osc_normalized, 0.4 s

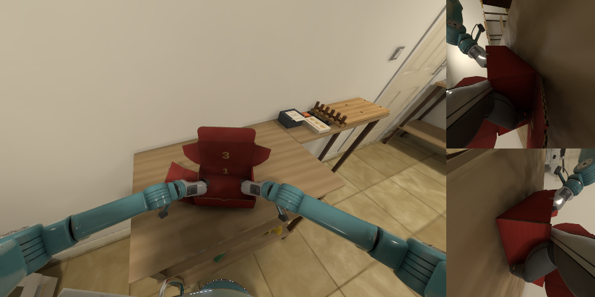R 499 -81 27, 75 -8 -66, 5 100 -7, 5, tips 16 33 124, 21 53 125, 5 53 125. L 484 140 25, 77 11 -63, -10 99 6, 0, tips 16 -42 123, 22 -54 124, 4 -55 124. Base. Camera 125 6 582, 72 6 -69, 8 -100 0

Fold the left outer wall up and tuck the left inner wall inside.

[0.000, -0.001, -0.040, -0.011, -0.032, -0.019, 1.00, -0.002, -0.008, 0.002, 0.002, 0.014, 0.009, -0.002, 0.007, 0.005, 0.000, 0.000, 0.000, 0.000, 0.000, 0.000, 1.00, 0.000, 0.000, 0.000, 0.000, 0.000, 0.000, -0.002, 0.011, -0.002, 0.000, 0.000, 0.000]
